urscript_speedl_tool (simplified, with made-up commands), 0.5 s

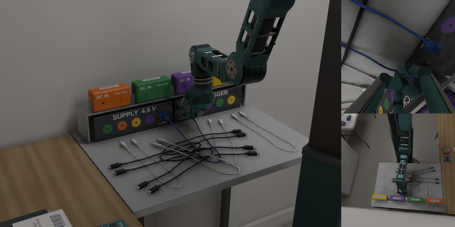R 74 704 1473, -24 88 40, -44 -47 77, 15, tips 0 29 106, 7 4 147, -8 5 147. Base. Camera 1563, 0 43 90, 100 0 0

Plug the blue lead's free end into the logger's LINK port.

speedl(in_tool([0.000, 0.015, -0.001, 0.00, 0.00, 0.00]), a=5)
rq_move(224)
set_thumb([0.000, 0.000, 0.000])
set_index([0.000, 0.000, 0.000])
set_middle([0.000, 0.000, 0.000])
set_base([0.000, 0.000, 0.000])
